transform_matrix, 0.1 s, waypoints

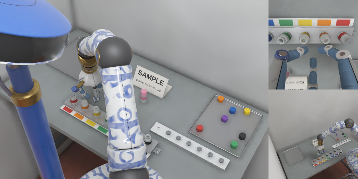R 377 394 100, 0 1 -100, 52 86 1, 26, tips 0 -21 146, 18 10 146, -18 10 146. Base. Camera -327 -278 1134, 57 39 -72, 55 -83 0
matrix: -0.857 0.516 0.002 0.377 0.516 0.857 0.006 0.394 0.001 0.006 -1.000 0.100; gripper: 0.026; thumb: 0.000 -0.021 0.146; index: 0.018 0.010 0.146; middle: -0.018 0.010 0.146
base: 0.000 0.000 0.000

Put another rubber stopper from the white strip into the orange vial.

matrix: -0.862 0.506 -0.001 0.395 0.506 0.862 0.003 0.298 0.002 0.002 -1.000 0.088; thumb: 0.000 -0.020 0.146; index: 0.017 0.010 0.146
